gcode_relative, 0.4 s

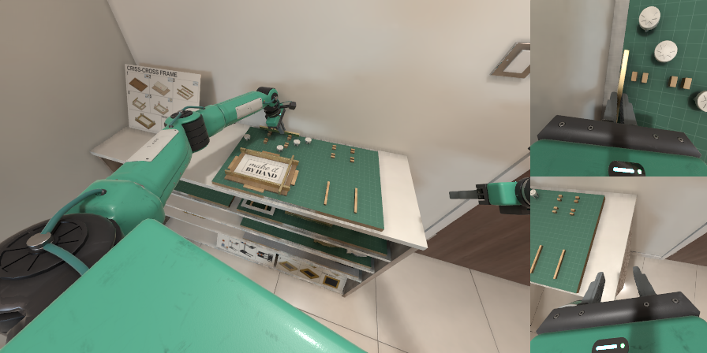R 655 -286 965, 50 29 -82, 51 -86 0, 52. L 858 348 842, 37 -22 -90, -93 -13 -35, 7. Base. Camera 125 38 1376, 59 33 -74, 48 -88 0

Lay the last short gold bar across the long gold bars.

T2 G91 G1 X-2.9 Y-0.3 Z8.7 A0.0 B0.0 C0.0 S0.0
